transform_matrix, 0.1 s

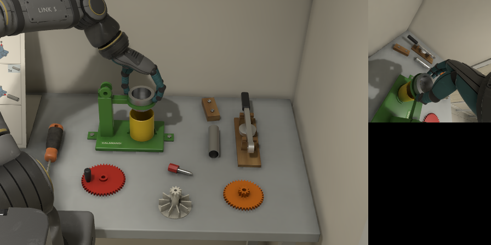R 469 -175 127, 1 -1 -100, -26 -96 1, 52, tips 12 6 105, 18 70 105, 3 70 105. Base. Camera -568 -226 911, 77 -3 -64, -1 -100 4
matrix: 0.964 -0.264 0.012 0.469 -0.264 -0.964 -0.010 -0.175 0.014 0.006 -1.000 0.127; gripper: 0.052; thumb: 0.012 0.006 0.105; index: 0.018 0.070 0.105; middle: 0.003 0.070 0.105
base: 0.000 0.000 0.000

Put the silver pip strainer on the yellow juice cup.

matrix: 0.964 -0.264 0.012 0.469 -0.264 -0.965 -0.010 -0.175 0.014 0.007 -1.000 0.127; gripper: 0.057; thumb: 0.012 0.002 0.105; index: 0.018 0.074 0.105; middle: 0.003 0.075 0.105
